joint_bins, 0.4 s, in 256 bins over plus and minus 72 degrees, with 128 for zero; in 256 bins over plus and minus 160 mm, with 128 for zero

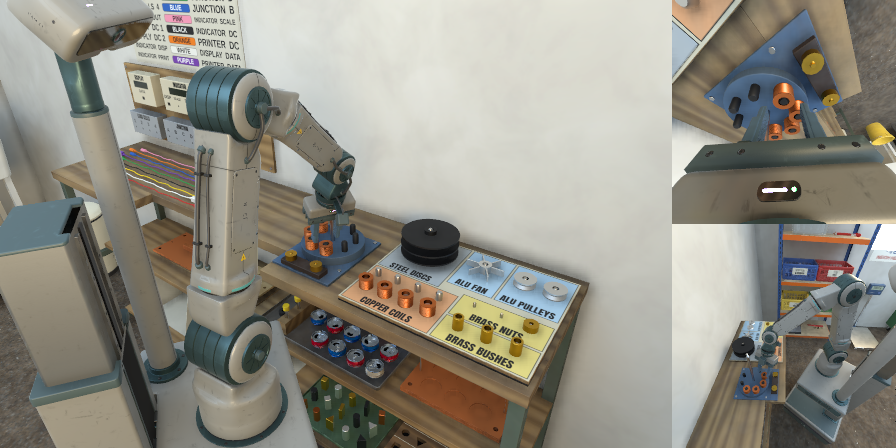R joints -41 7 4 124 24 39 -68, 319 338 82, -4 33 -94, -100 -9 1, 45. Torso joints 370. Base. Camera 78 -622 668, 23 84 -49, 96 -29 -4

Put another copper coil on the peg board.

129 131 129 131 132 123 123 105 128 128 128 128
